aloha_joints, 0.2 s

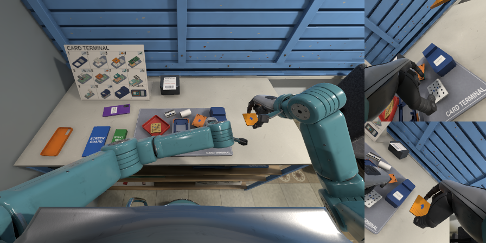R joints 19 35 -9 135 28 -101 29, 423 -265 197, 1 0 -100, 100 1 1, 34, tips 14 13 124, 16 80 126, 7 43 68. L joints 48 -9 -77 82 3 -93 78, 420 -123 75, 1 0 -100, -100 -1 -1, 37, tips 16 -11 113, 15 -83 114, 6 -43 74. Torso joints 373. Base. Head 0 54. Camera 120 0 599, 58 0 -81, 0 -100 0
[0.837, -0.162, -1.350, 1.436, 0.060, -1.623, 1.369, 0.38, 0.016, -0.011, 0.113, 0.015, -0.083, 0.114, 0.006, -0.043, 0.074, 0.327, 0.606, -0.154, 2.348, 0.489, -1.755, 0.514, 0.35, 0.014, 0.013, 0.124, 0.016, 0.080, 0.126, 0.007, 0.043, 0.068, 0.373, 0.000, 0.000, 0.000, 0.001, 0.949]

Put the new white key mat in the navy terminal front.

[0.837, -0.162, -1.350, 1.436, 0.061, -1.623, 1.369, 0.53, 0.019, 0.001, 0.123, 0.014, -0.097, 0.124, 0.006, -0.044, 0.073, 0.327, 0.606, -0.154, 2.348, 0.489, -1.755, 0.514, 0.20, 0.015, 0.017, 0.124, 0.015, 0.076, 0.125, 0.007, 0.043, 0.068, 0.373, 0.000, 0.000, 0.000, 0.001, 0.949]
